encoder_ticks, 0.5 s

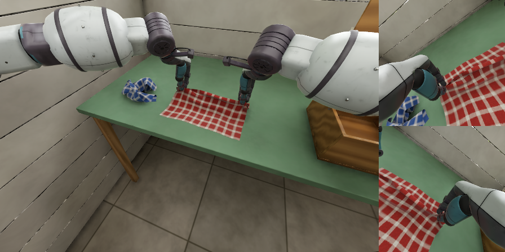R joints 122 35 -85 108 52 -84 75, 793 -30 84, 1 0 -100, 100 -3 1, 0, tips 20 45 154, 30 62 155, 5 60 154. L joints 129 55 -93 109 62 -67 58, 803 227 86, -1 0 -100, -100 4 1, 0, tips 21 -50 151, 30 -68 154, 6 -66 153. Torso joints 292. Base. Camera 251 24 442, 66 21 -72, 30 -95 0
3434,2447,1085,3276,2635,1095,2900,0,20,45,154,30,62,155,5,60,154,3515,2678,990,3286,2748,1281,2703,0,21,-50,151,30,-68,154,6,-66,153,292,0,0,2048

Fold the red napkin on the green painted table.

3435,2448,1086,3276,2635,1094,2899,0,23,63,148,29,52,150,6,56,152,3515,2679,990,3286,2747,1281,2703,0,23,-58,148,29,-60,151,6,-64,152,292,0,0,2048
